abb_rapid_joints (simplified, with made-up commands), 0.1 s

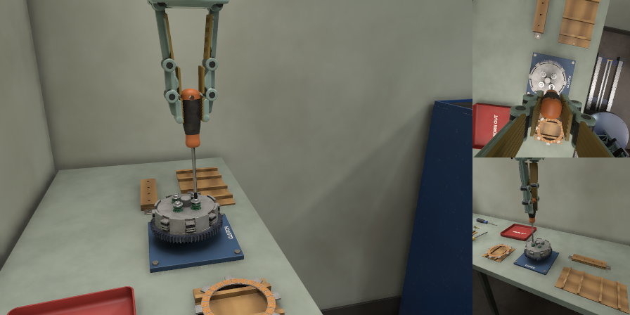R joints 1 31 102 0 47 46, 777 -14 271, 1 0 -100, -73 -68 0, 31. Torso joints 153. Base. Camera 429 524 395, 42 -85 -32, -90 -44 0
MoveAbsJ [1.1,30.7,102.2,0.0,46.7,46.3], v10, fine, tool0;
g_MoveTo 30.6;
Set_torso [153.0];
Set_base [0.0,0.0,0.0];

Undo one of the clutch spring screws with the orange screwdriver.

MoveAbsJ [1.0,30.7,102.5,0.1,46.5,25.2], v20, fine, tool0;
g_MoveTo 21.4;
